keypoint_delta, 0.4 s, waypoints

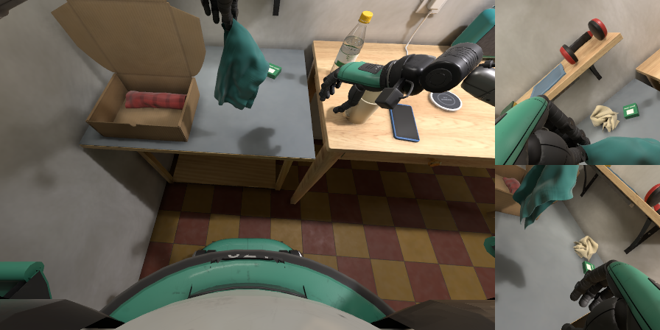R 219 363 370, -11 98 15, -59 -19 78, 30, tips 15 24 124, 21 69 125, 4 69 125, -13 70 122, -28 72 110. L -35 201 427, 5 96 28, -16 29 -94, 0, tips 13 -40 125, 22 -50 126, 4 -51 126, -13 -47 121, -28 -49 109. Base. Head 0 55. Camera 543, 0 89 46, 100 0 0

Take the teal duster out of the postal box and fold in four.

R506498497500500499497497508t500500500i500500500m500500500r500500500l500500500 L548527501499501496499502496t505468485i497517492m501510495r500500500l500499500 B500500500
